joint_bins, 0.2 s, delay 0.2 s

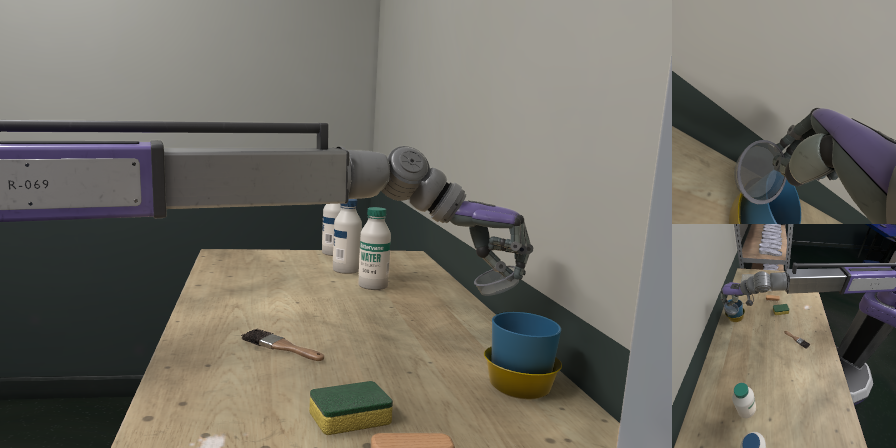R joints 39 91 233 143 41 -145, 685 -610 1059, 7 -40 -92, 49 -79 38, 0, tips 16 42 121, 23 60 122, 8 52 123, -8 29 65, -16 30 57. Torso joints 689. Camera -204 -852 1290, 83 53 -19, 55 -84 4

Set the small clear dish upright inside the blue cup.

134 127 128 125 125 133 0 128 128 128 128 128 128 128 128 128 128 128 128 128 128 128 128
